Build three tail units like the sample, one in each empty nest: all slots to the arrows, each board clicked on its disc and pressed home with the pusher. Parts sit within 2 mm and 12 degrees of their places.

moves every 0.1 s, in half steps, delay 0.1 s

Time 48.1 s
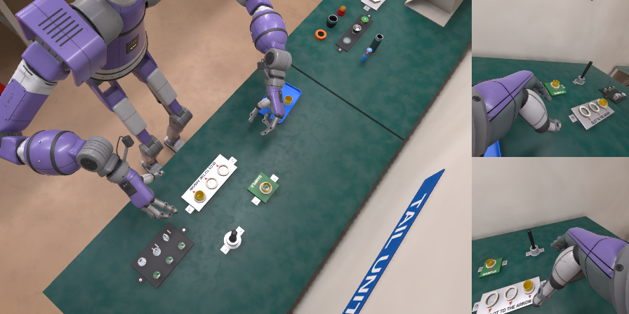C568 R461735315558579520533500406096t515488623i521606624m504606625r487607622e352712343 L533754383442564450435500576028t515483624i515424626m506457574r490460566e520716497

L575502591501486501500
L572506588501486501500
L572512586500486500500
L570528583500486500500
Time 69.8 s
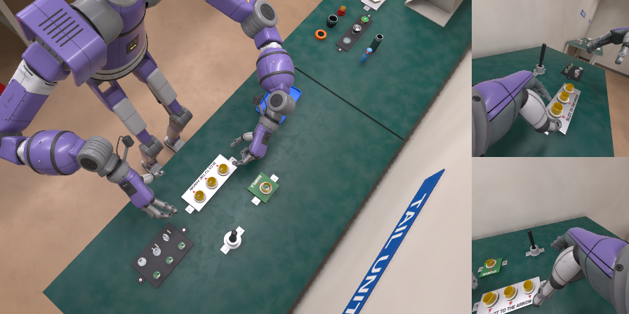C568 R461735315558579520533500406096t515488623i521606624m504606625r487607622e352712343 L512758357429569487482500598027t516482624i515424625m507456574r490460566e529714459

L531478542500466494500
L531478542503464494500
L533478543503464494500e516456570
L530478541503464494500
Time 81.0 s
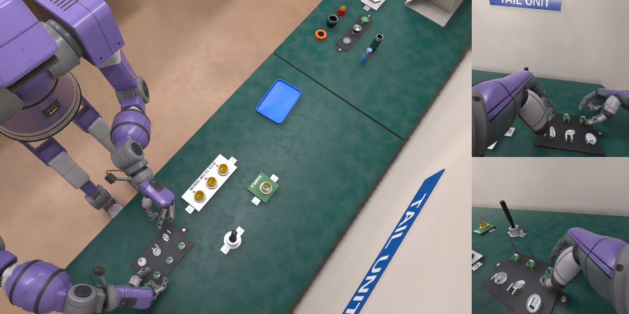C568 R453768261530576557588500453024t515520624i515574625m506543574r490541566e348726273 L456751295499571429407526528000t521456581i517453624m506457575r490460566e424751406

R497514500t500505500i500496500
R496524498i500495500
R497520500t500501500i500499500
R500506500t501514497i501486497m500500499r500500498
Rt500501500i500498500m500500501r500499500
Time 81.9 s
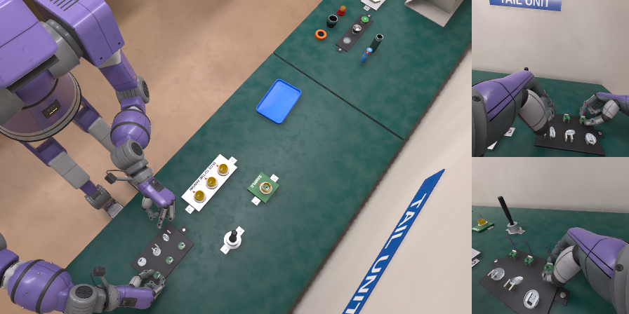C568 R452772261530576557588500453011t515528623i516565625m506543574r490541566e348728274 L456751295499571429407526528000t521456581i517453624m506457575r490460566e424751406

Rt500506499i500494499m500500497r500500498
Rt500502500i500498500m500501500r500499500
Rt500504500i500496500m500500501
Rt500500501i500499500m500500501r500500501
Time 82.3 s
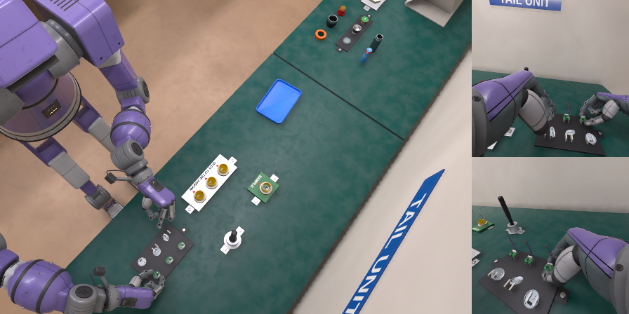C568 R452772261530576557588500453009t515530624i515563625m506544574r490540566e348728274 L456751295499571429407526528000t521456581i517453624m506457575r490460566e424751406

Rt501506499i501493498m500500498r500501498
Rt501507498i501493498m500500497r500500497
Rt501509498i501493498m500500497r500500497
Rt500508498m500500497r500500497
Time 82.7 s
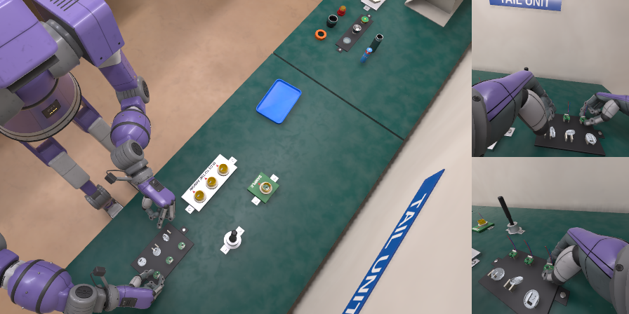C568 R452772261530576557588500453007t515531624i515562625m506544572r490540564e348728274 L456751295499571429407526528000t521456581i517453624m506457575r490460566e424751406

Ri501493498m500500497r500500497
Rm500500497r500500497
Rt501507498m500500497r500500497
R499498501
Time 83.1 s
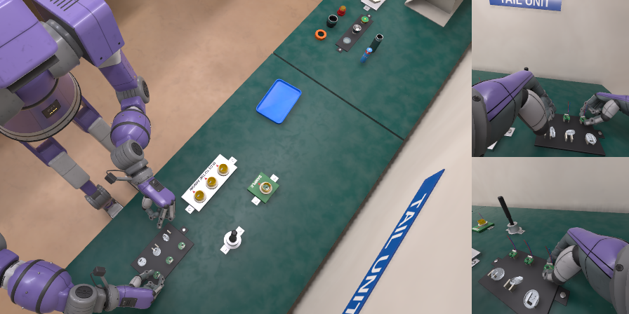C568 R452772261530576557588500453006t515531624i515562625m506544568r490540560e348728274 L456751295499571429407526528000t521456581i517453624m506457575r490460566e424751406

R494482505500502500500m500500497r500501498
R484468512500506500500
R459474530501514501500
R439492546501520501500m500501498r500501499
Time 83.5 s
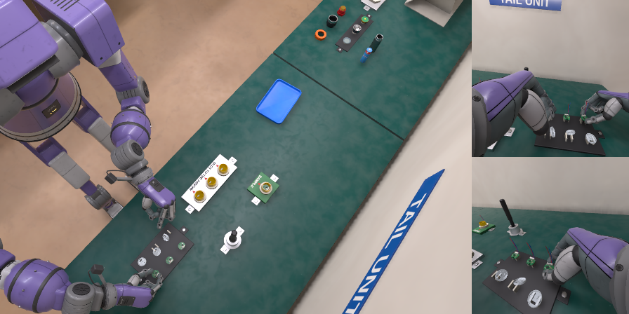C568 R450767263532577556587500450006t515531624i515562625m507544565r490541558e341726273 L456751295498571429407526528000t521456581i517453624m506457575r490460566e424751406

R446502545501516501500
R464504531500510500500
R485504514
R496504504503502500500
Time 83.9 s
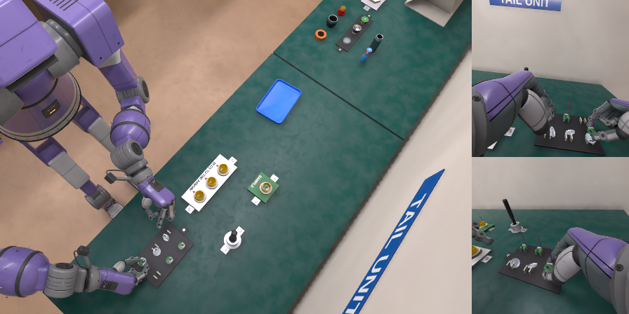C568 R440768271537577552581501441007t515531624i515562625m507545564r490542557e330725276 L456751295498571429407526528000t521456581i517453624m506457575r490460566e424751406

hold
R500500500500500500500
hold
hold
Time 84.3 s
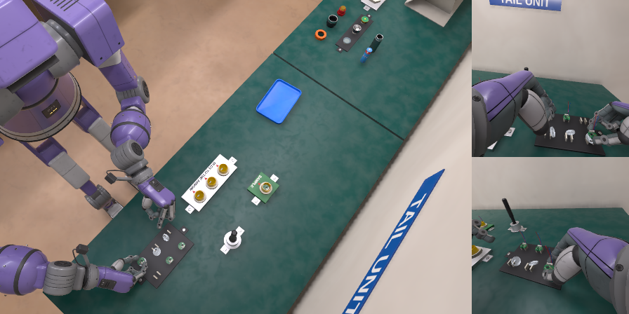C568 R440768271537576552581501441007t515531624i515562625m507545564r490542557e329725276 L456751295499571429407526528000t521456581i517453624m506457575r490460566e424751406

hold
R500502500
R501504499
R501506499
R500506500
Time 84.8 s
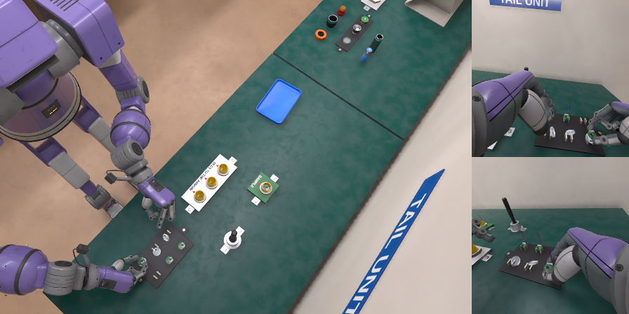C568 R440768270537577552581501441007t515531624i515562625m507545564r490542557e330725276 L456751295499571429407526528000t521456581i517453624m506457575r490460566e424751406

R500508500
R500508500 L497502497
R501506501 L491506484503500497500e509498486
R499506501 L480514467507500496500e519496468
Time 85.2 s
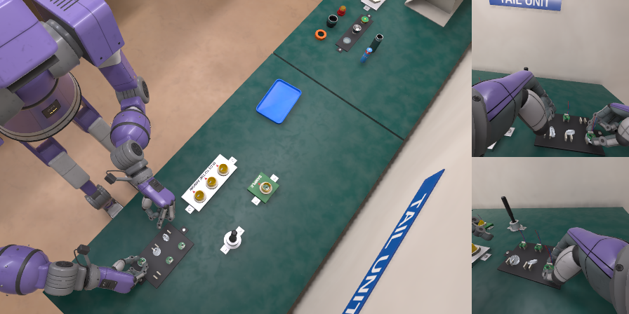C568 R440770271537577552581501441007t515531624i515562625m507545564r490542557e330726276 L455752293499572430408526528000t521456581i517453624m506457575r490460566e425751405

R500504500 L466520447511498495500e527492447
L458526435513498493500e509492431
L461528438512500492500e489494433
L466530447510500493500e479494446
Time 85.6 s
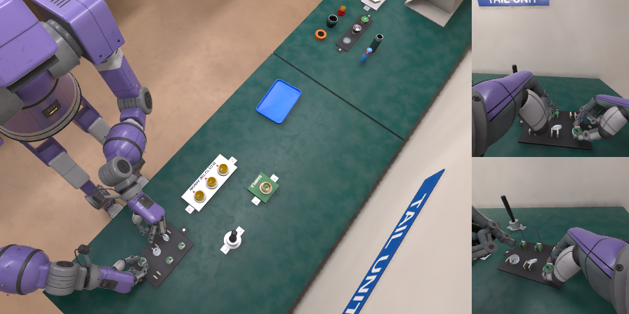C568 R440770270537577552581501441007t515531624i515562625m507545564r490542557e330726276 L448757282503577436409528529000t521456581i517453624m506457575r490460566e427750393

L474530461507500496500
L483530473
L488532481
L491526487
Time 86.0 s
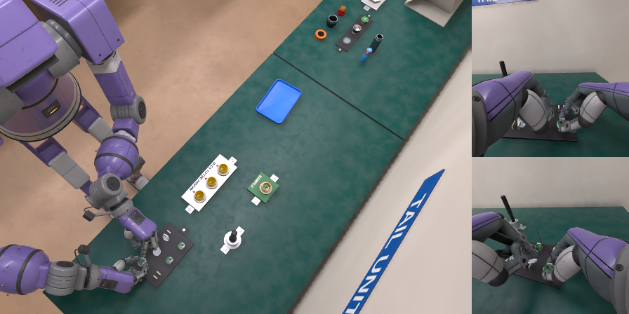C568 R440770271537577552581501441007t515531624i515562625m507545564r490542557e330726277 L444764275505579439409529530000t521456581i517453624m506457575r490460566e423749387

L493516493
hold
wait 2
L501502499
L500506497e510498499
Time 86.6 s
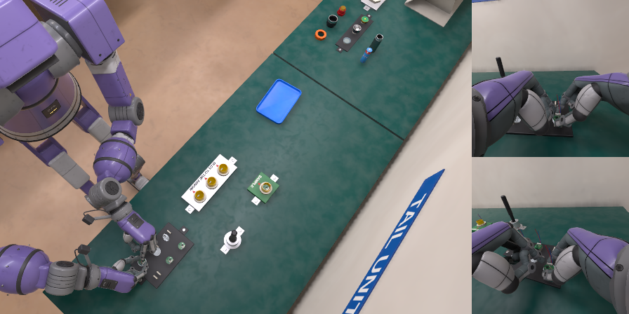C568 R440770271537577552581501441007t515531624i515562625m507545564r490542557e330726277 L443766275504579439409529530000t521456581i517453624m506457575r490460566e422749386

L499510496e514498498
L497510494e513498496
L496510496500502503500e510498496
L497510494e509498497
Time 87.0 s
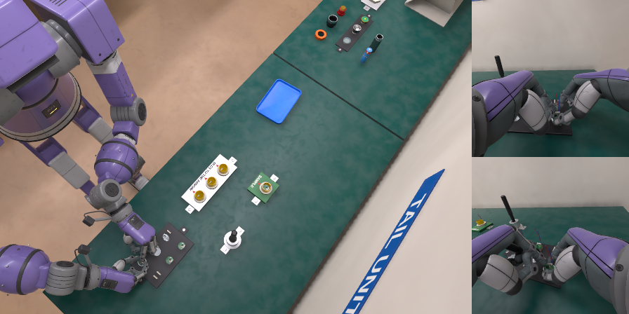C568 R440770271537577552581501441007t515531624i515562625m507545564r490542557e330726276 L443767274504579438409529530000t521456581i517453624m506457575r490460566e425748386

L499512496e509498497
L497512497
L499512501
L499516501i500498501
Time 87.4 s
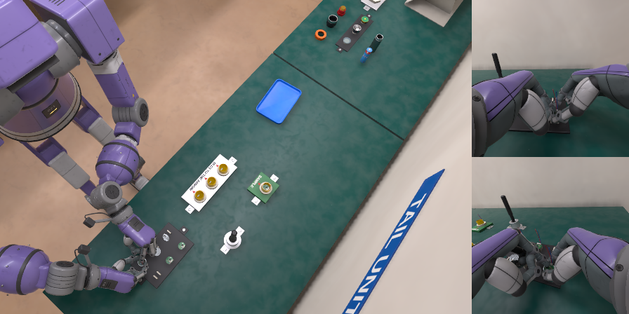C568 R440770270537577552581501441007t515532624i515562625m507545564r490542557e330726276 L442769273503578438409528531000t521456581i517453624m506457575r490460566e426748385

L500522500
L500526500
R501500499 L501500499500500500500
L501500501503500500500
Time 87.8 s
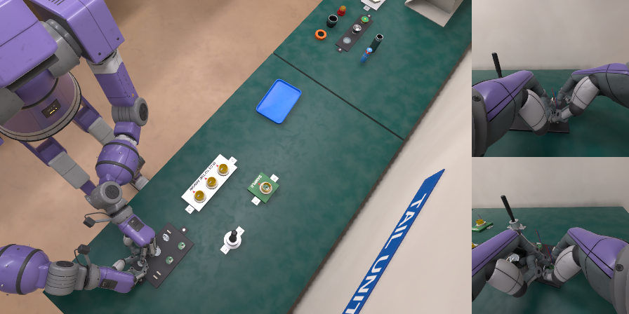C568 R440770271537577552581501441007t515532624i515562625m507545564r490542557e330726276 L442769273503578437409529531000t521456581i518451625m506457575r490460566e425748386

hold
L500502500i499500500
R499502501
Li499501500
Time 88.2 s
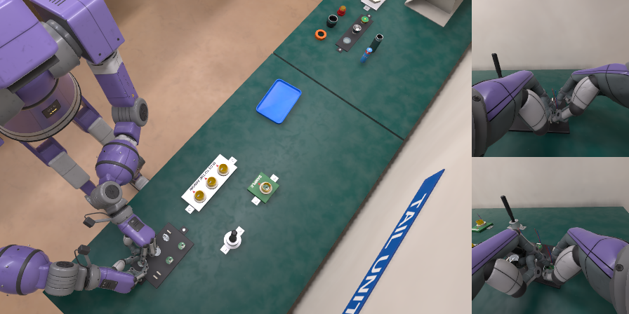C568 R440770270537577552581501441007t515532624i515562625m507545564r490542557e330726276 L442769273503578438409528531000t521456581i517451625m506457575r490460566e425748385

hold
L500506500i500501500
L499512501503500500500
L499516501
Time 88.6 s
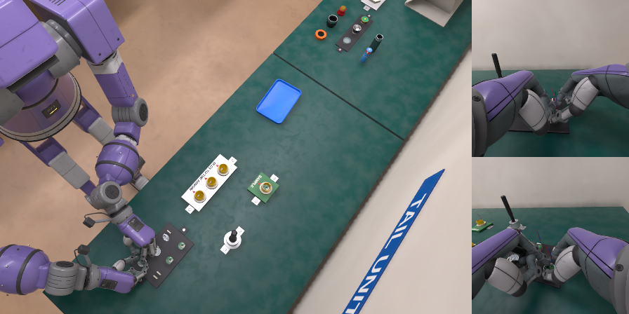C568 R440770270537577552581501441007t515532624i515562625m507545564r490542557e330726276 L442769273503578438409529531000t521456581i517452625m506457575r490460566e425748385

L499520501
L500524503
L500528503
L500532503504498502500
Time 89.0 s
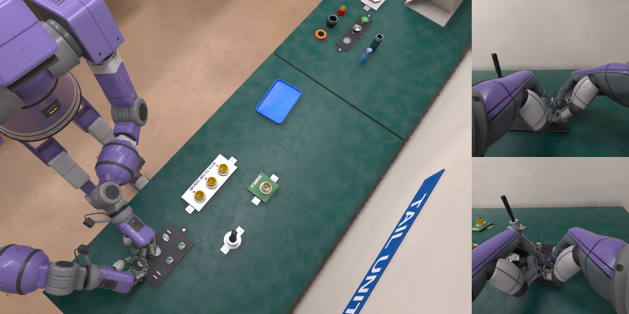C568 R440770271537577552581501441006t515533624i515563625m507545564r490542557e330726276 L442769273504578437410529531000t521456581i517452625m506457575r490460566e425748386

L497536503
L497540503i499500500
R501502499 L501500499501500501500i499500500
L501496499
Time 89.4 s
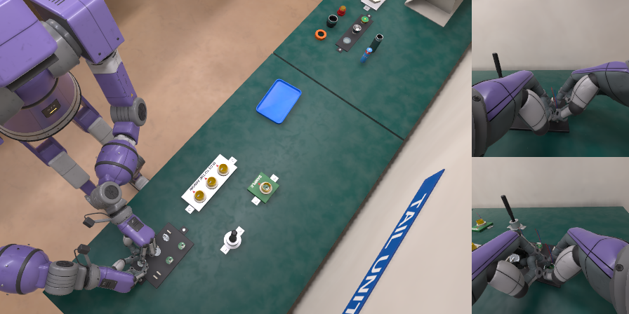C568 R440771271537577552581501441007t516533624i515564626m507545564r490542557e330726277 L442770273504577437409530530000t521456581i517451625m506457575r490460566e424749386

Rr500501500 L501500499503500500500i500502499
Rt499507498
Li500502499
Li499500500
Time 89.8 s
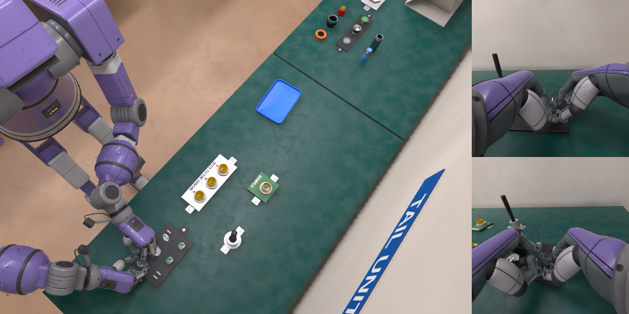C568 R440771271537577552581501441007t516532624i515562625m507545563r490543557e330726276 L442769273504578438409529530000t521456581i517451625m506457575r490460566e424748385

Rt499504499i501495499m500500501 L499504501501500501500i499499500
Rt499503499i501496499m500499502r500499502 L499508501503500503500i499500500
Rm500499503 L499512501
Rr500499503 L499516501i499500500
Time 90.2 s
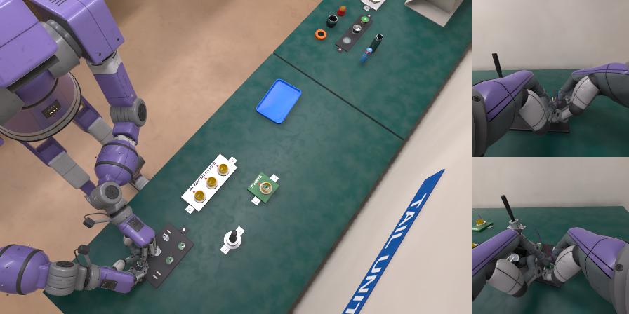C568 R440771270537577552581501441007t516531624i516563625m507544565r490542558e330726277 L442769273504579438409528531000t521456581i517450625m506457575r490460566e424748385

Rm500500502 L499520501i500502500
Rm500500502 L499524501
L499528501504500502500i500504499
L499532501i500504499
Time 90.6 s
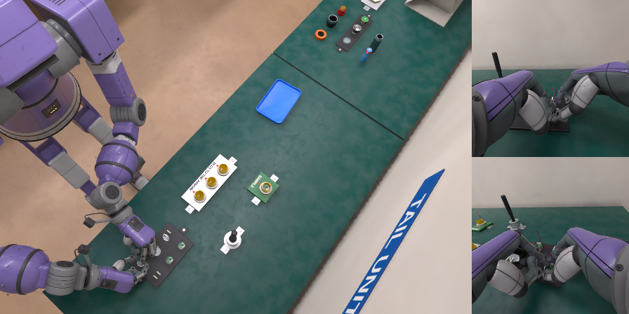C568 R440771271537577552581501441007t515531624i516563625m507544568r490542560e330726277 L442770273504578437409529530000t521456581i517451625m506457575r490460566e424748385

R500500497 L497536503
L497542503i500504499
L494546503
R500502497 L500502497500500500500
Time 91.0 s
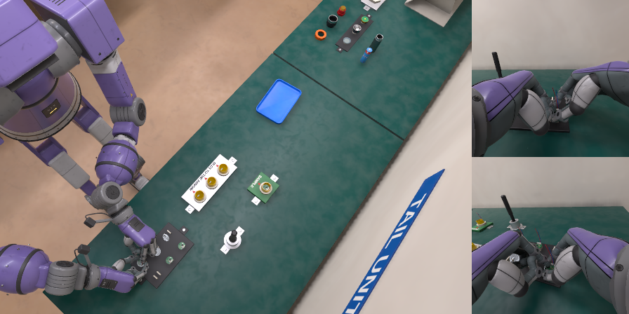C568 R440770271537577552581501441007t515531624i516564626m507544568r490542560e330726277 L442770273504577437409529530000t521456581i517452625m506457575r490460566e424748386

L500500500504500502500
hold
Li500504499
hold
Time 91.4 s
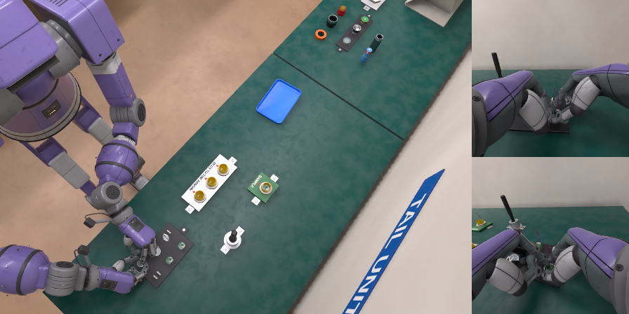C568 R440771270537576552581501441008t516530624i516562625m507544568r490542560e330726276 L442769273503578437409529531000t521456581i517453624m506457575r490460566e424749385

hold
Rt499505499 Li500502499
hold
Rt499507499i500496499
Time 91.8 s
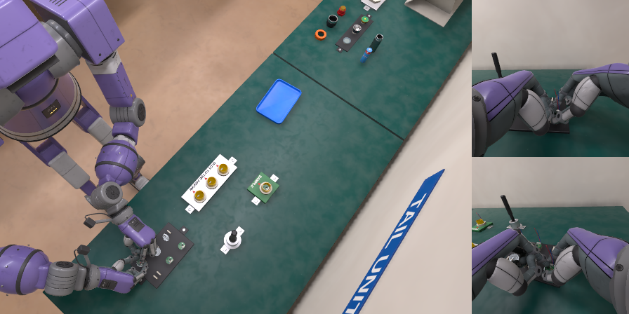C568 R440771270537577552581501441008t515530624i516562625m507544568r490542560e330726276 L442769273504578437409529531000t521456581i518454624m506457575r490460566e424749385

Ri500495499m500500499r500500499
Rt499508498m500501498
Rm500500498r500500498
Rt500503499i501498499m499500500r500500499 L497506503503500500500i499500500
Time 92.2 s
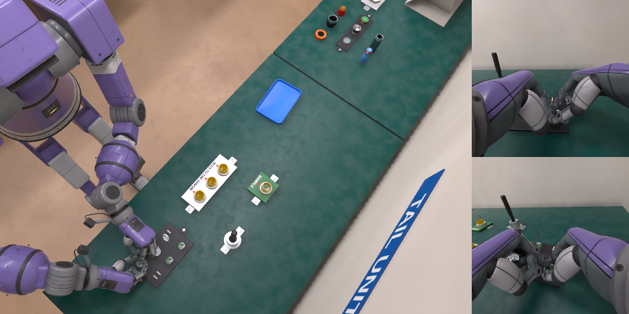C568 R440770270537577552581501441008t515530624i515561625m507544566r490542559e330726276 L442769273504578437409529531000t521456581i518454624m506457575r490460566e424749385

Rt500499500i500501500m500500502r500500501
Rt500499500m500500502
Rt500498500i500502500 L499506501501500501500i499500500
Rt500498500i500503500
Rt500496500i500504500
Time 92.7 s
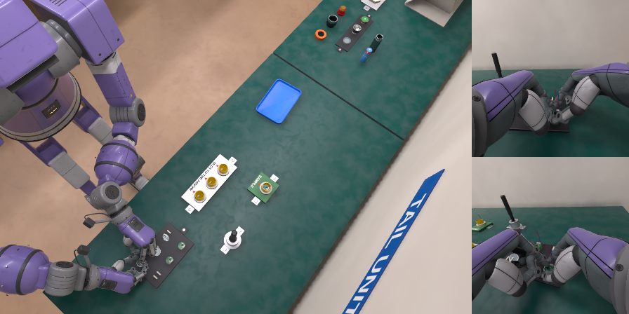C568 R440771270537577552581501441011t516528624i516563625m507544568r490542560e330726276 L442769273503578438409528531000t521456581i517453624m506457575r490460566e424749385

hold
Rt500498500i500503500r500500501
Rm500500502r500499503
Ri499502500r500499504
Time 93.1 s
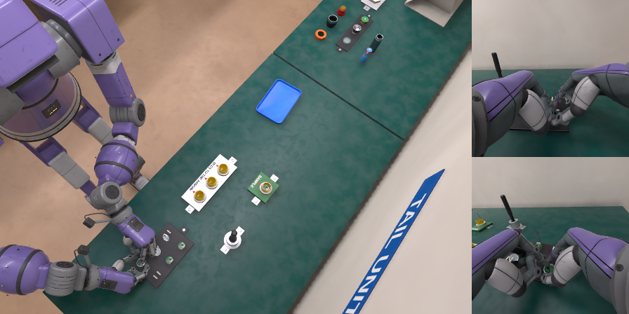C568 R440771270537577552581501441016t516525624i516568625m507544569r490541562e330726276 L442769273503578438409528531000t521456581i517453624m506457575r490460566e423749385

Rm500500502r500499504
Rm500500502r500499503 Li499500500
Rm500500502 L500500503
Rm500500502r500500501 L501490504
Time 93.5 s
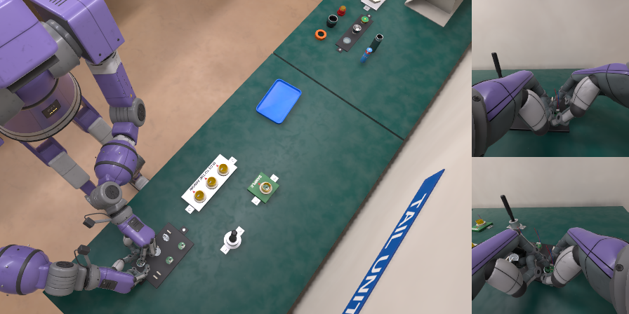C568 R440771270537577552581501441017t515524624i515569625m507544571r490540565e330726276 L442769273503579438409528531000t521456581i517452625m506457575r490460566e423749385

R500500500500496500500m500500502 L504482507
R500498497499492499500m500500502 L507474510
R500500497499492499500 L511468520i500499500
R499502499499492499500m499500502 L516460529i500499500e521500519
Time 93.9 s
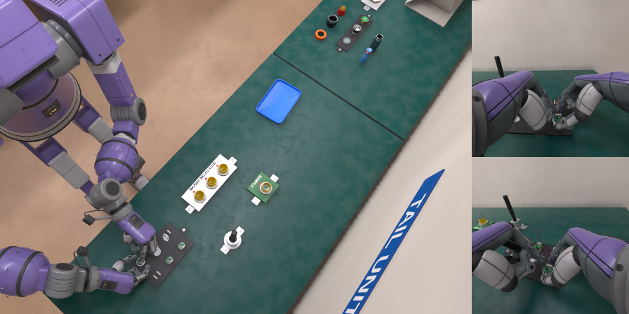C568 R440771270535577554583500445017t515524624i515569625m507543573r490540566e331725276 L444763276503579438409528531000t521456581i517453624m506457575r490460566e424749387

R500500500500494500500 L517464530i500499500
L515470522i500498501
L508484512i500498501
L504492504
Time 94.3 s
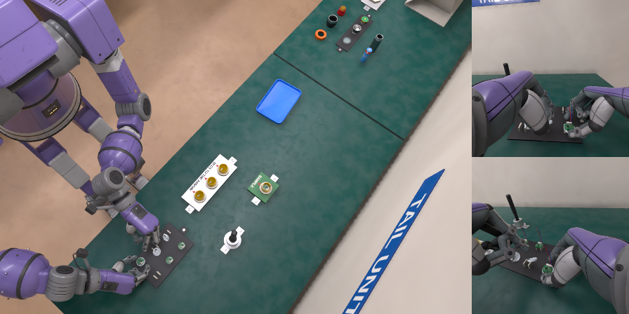C568 R440771270534577554585500447017t515524624i515569625m506543574r490540566e331725275 L446758280503579438409528531000t521456581i518453624m506457575r490460566e428749390

hold
hold
R497500503
R496500507
hold
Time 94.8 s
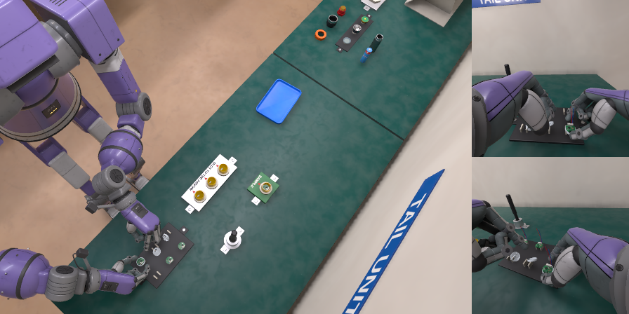C568 R440771270534577554585500447017t515524624i515569625m506543574r490540566e330725275 L446758280503579438409528531000t521456581i518452625m506457575r490460566e428749390

hold
hold
Rt499505500i500496500
hold
Ri500495500
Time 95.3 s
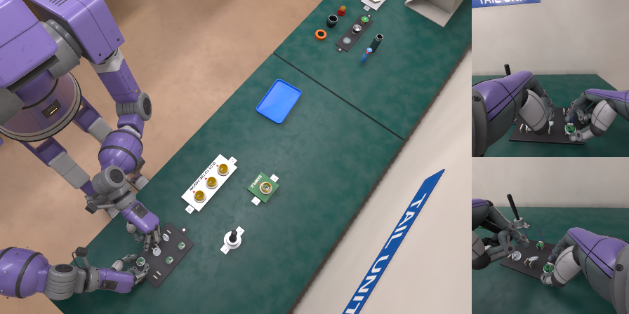C568 R439771271534577554584500447014t515527624i515567625m506543574r490540566e330725275 L446758280503579438409528531000t521456581i518452625m506457575r490460566e428749390

Rt500504500i500495500
Rt500504500i500495500
Rt500504500i500495500
Rt500503499i500496499m500500499
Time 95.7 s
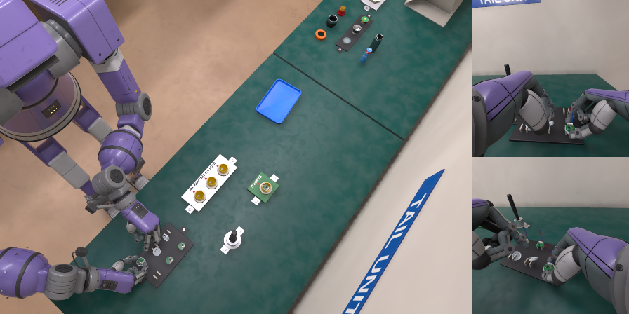C568 R439770271534577554584500446008t515530625i515563626m506543574r490540566e330725275 L446758280503579438409528531000t521456581i518452625m506457575r490460566e428749390

Ri501496498m500500497r500500498
Rt500507498i501493498r500500497
Ri501494499m500500497
Rm500500497r500500497
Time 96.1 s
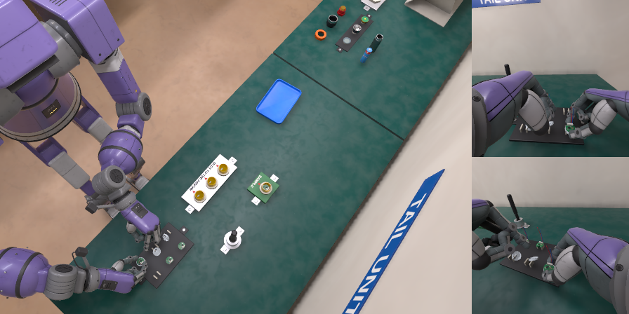C568 R439770271534577554584500447007t515530624i516561625m506544572r490540563e330725275 L446758280503579438409528531000t521456581i518452625m506457575r490460566e428749390

hold
hold
R501500501
R503500503
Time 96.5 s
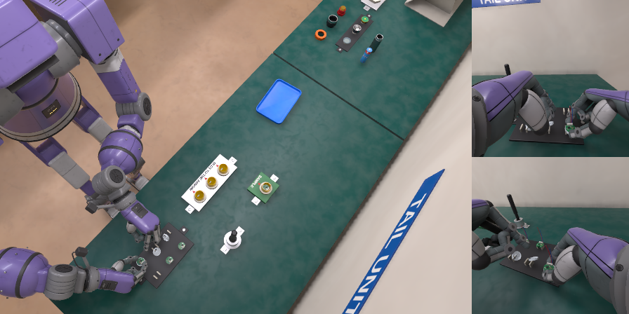C568 R439770271534577554584500446007t515531624i516561626m506544570r490540561e330725275 L446758280503579438409528531000t521456581i518452625m506457575r490460566e428749390

R504500502
R506500497499500499500
hold
R503502497
